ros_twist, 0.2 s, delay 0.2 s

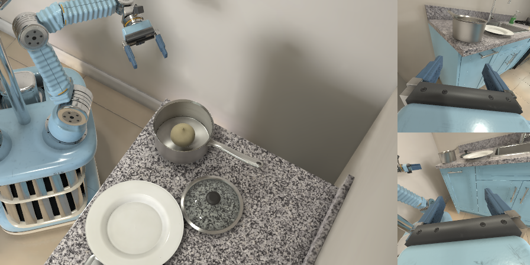R 310 -233 957, 34 93 -17, 94 -34 -1, 94. L 120 468 949, 97 17 -20, 16 -99 -6, 94. Camera 1215 239 2408, -47 18 -86, 26 96 6

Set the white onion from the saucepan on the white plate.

right_twist: {linear: {x: 0.000, y: 0.000, z: 0.000}, angular: {x: 0.00, y: 0.00, z: 0.00}}
right_gripper: {position: 0.094}
left_twist: {linear: {x: 0.032, y: 0.017, z: 0.049}, angular: {x: -0.03, y: 0.09, z: -0.13}}
left_gripper: {position: 0.094}
